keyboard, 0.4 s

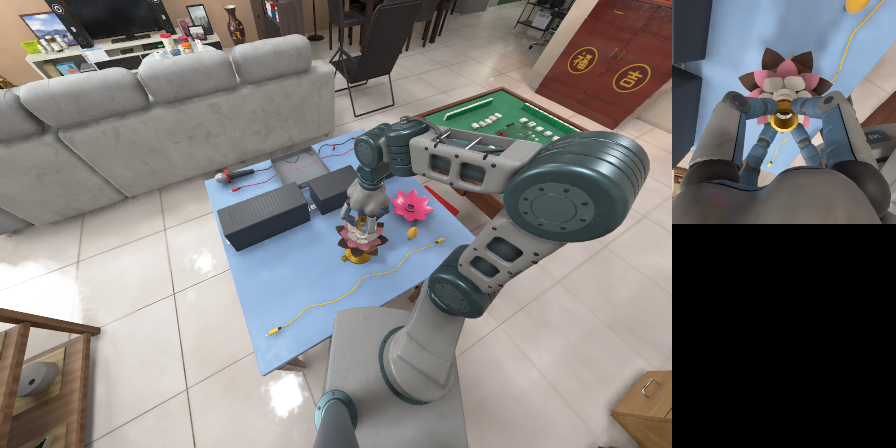R 82 545 379, 0 100 0, 17 0 -99, 32, tips 0 -25 157, 25 0 158, 0 26 157, -26 0 157. Base. Head 8 56. Camera 746, 0 83 56, 100 0 0

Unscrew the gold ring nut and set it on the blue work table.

> a68 r25 w6 e7 x14
